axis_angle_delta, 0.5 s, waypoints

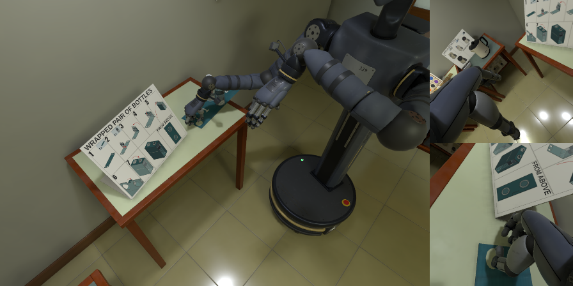R 587 -429 22, 2 1 -100, 100 2 2, 10, tips 18 29 107, 18 65 107, 6 43 75, -10 40 66, -21 39 59. L 509 -24 382, 0 0 -100, -100 0 0, 96, tips 15 12 123, 21 -106 124, 4 -106 125, -13 -107 122, -28 -104 102. Base. Camera 928 425 981, -29 -56 -78, -86 51 -5

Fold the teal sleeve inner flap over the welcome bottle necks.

right position: 0.0 0.0 -3.0; rotation: -0.79 -0.36 -0.49 0.1; gripper: 0.9; thumb: 0.0 0.1 -0.1; index: 0.0 0.0 0.0; middle: 0.0 0.0 0.0; ring: 0.0 0.0 -0.1; little: 0.0 0.0 0.0
left position: 0.0 0.0 0.0
base: 0.0 0.0 0.0
